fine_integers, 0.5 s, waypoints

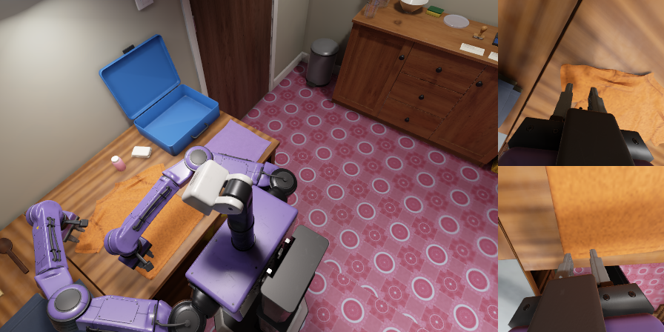R 360 193 74, 0 0 -100, 8 -100 0, 33. L 646 270 77, 7 0 -100, 38 -93 2, 31. Base. Camera -128 196 1085, 33 -45 -83, -83 -56 -3
35956,19267,7381,-31382,-1240,71,3279,64561,27045,7749,30709,6014,1023,3101,0,0,0

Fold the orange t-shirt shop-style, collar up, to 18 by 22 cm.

34531,22586,6487,-31393,-470,-45,3279,62897,30458,6489,30371,8127,-8,3101,12,0,0
